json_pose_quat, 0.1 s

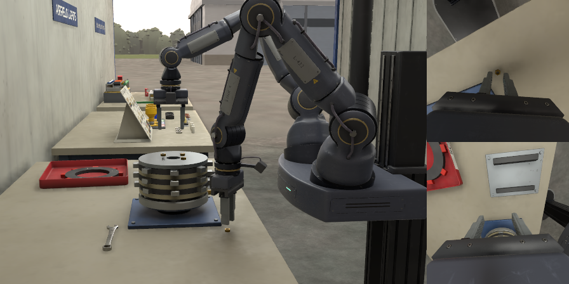R 490 -298 1041, 0 0 -100, -100 0 0, 62. L 352 115 857, 0 0 -100, 50 87 0, 24. Base. Camera 516 1374 1289, -10 -98 -18, -100 10 0
{"right": {"position": [0.490, -0.298, 1.041], "rotation": [0.002, -0.709, 0.705, 0.001], "gripper": 0.062}, "left": {"position": [0.352, 0.115, 0.857], "rotation": [0.002, -0.256, -0.967, 0.001], "gripper": 0.024}, "base": [0.000, 0.000, 0.000]}

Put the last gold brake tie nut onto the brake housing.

{"left": {"position": [0.352, 0.115, 0.851]}}
